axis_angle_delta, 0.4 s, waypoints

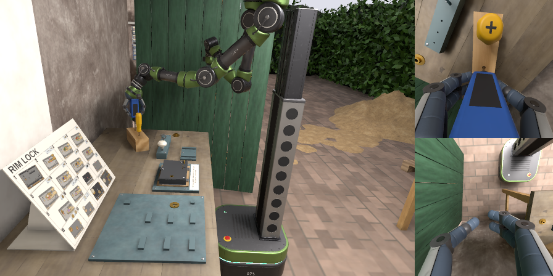R 325 -470 302, -1 0 -100, -8 100 0, 16, tips 0 -17 146, 12 16 147, -12 16 146. L 721 57 161, 1 -2 -100, 88 48 0, 35, tips 0 26 144, 12 -27 146, -12 -26 146. Base. Camera 339 1507 616, -2 -93 -37, -100 -1 6

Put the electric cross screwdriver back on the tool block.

right position: 0.0 0.0 0.0; gripper: 1.6; thumb: 0.0 0.0 0.0; index: 0.0 0.0 0.0; middle: 0.0 -0.1 0.0
left position: -0.1 0.0 -2.9; rotation: -0.34 -0.92 -0.18 0.2; gripper: 2.1; thumb: 0.0 -3.2 -1.4; index: 0.0 2.7 -1.0; middle: 0.0 2.7 -1.0
base: 0.0 0.0 0.0
